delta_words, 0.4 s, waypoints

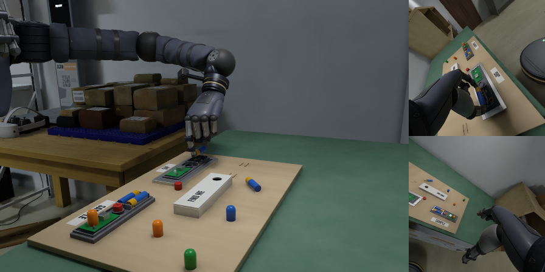R -314 -11 523, 0 100 0, 83 0 -56, 96, tips 15 -12 123, 21 106 124, 4 106 125, -13 107 122, -28 104 102. L -18 230 801, 0 100 0, 45 0 89, 29, tips 15 -16 124, 15 -76 125, 7 -45 63, -10 -43 56, -22 -41 51. Camera 286, -1 24 97, 100 3 0

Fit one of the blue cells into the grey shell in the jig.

R right 0 L right 2 down 6 near 2 tipnear 2 tipleft 1 close 15t501482497i502517497m500500500r500500500l501500500
